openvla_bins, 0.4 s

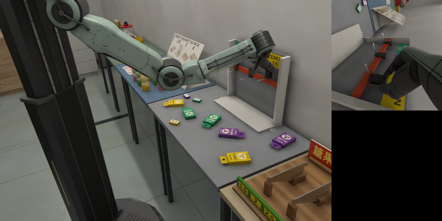R 451 -189 1160, 74 37 56, -39 -43 81, 8, tips 20 37 148, 22 74 150, 8 55 75, -14 52 68. Base. Camera 715, -10 -87 -48

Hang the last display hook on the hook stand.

130 142 136 128 126 129 0 128 128 128 128 128 128 128 128 128 128 128 128 128 128 128
